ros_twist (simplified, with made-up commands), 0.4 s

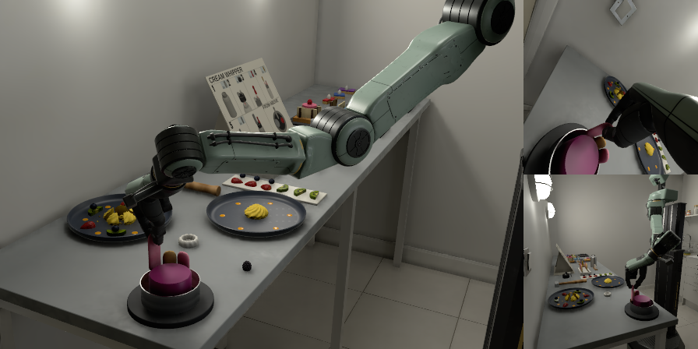R 597 463 137, -2 -22 -98, 87 -49 10, 0, tips 20 44 149, 22 69 150, 8 54 78, -13 50 70. Base. Camera 35 1364 672, 33 -87 -36, -93 -37 3

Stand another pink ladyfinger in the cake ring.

twist: {linear: {x: 0.003, y: 0.000, z: -0.076}, angular: {x: 0.00, y: 0.00, z: 0.00}}
gripper: {position: 0.000}
thumb: {thumb_x: 0.000, thumb_y: 0.000, thumb_z: 0.000}
index: {index_x: 0.000, index_y: 0.000, index_z: 0.000}
middle: {middle_x: 0.000, middle_y: 0.000, middle_z: 0.000}
ring: {ring_x: 0.000, ring_y: 0.000, ring_z: 0.000}
cmd_vel: {linear: {x: 0.000, y: 0.000}, angular: {z: 0.000}}
